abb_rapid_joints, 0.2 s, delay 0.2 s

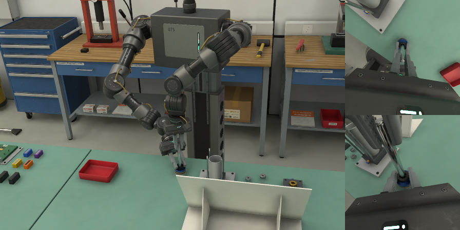R joints 61 4 -121 82 17 -39 -98, 533 137 44, 60 63 -50, 73 -69 0, 30. L joints 103 10 -131 95 -50 9 -146, 531 136 142, 0 0 -100, 65 -76 0, 13. Torso joints 801. Camera 1760 751 1018, -79 -41 -47, -43 90 -6
T_ROB_R: MoveAbsJ [61.3,3.6,-121.1,82.1,16.5,-38.5,-98.2], vmax, fine, tool0;
T_ROB_R: g_MoveTo 29.9;
T_ROB_L: MoveAbsJ [102.6,10.3,-131.2,94.7,-50.4,9.2,-146.4], vmax, fine, tool0;
T_ROB_L: g_MoveTo 13.0;
Set_torso [800.8];

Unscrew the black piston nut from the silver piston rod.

T_ROB_R: MoveAbsJ [61.4,3.6,-121.2,82.2,16.7,-38.6,-98.3], vmax, fine, tool0;
T_ROB_R: g_MoveTo 0.3;
T_ROB_L: MoveAbsJ [102.4,10.4,-130.8,94.7,-50.8,9.0,-144.2], vmax, fine, tool0;
T_ROB_L: g_MoveTo 28.0;
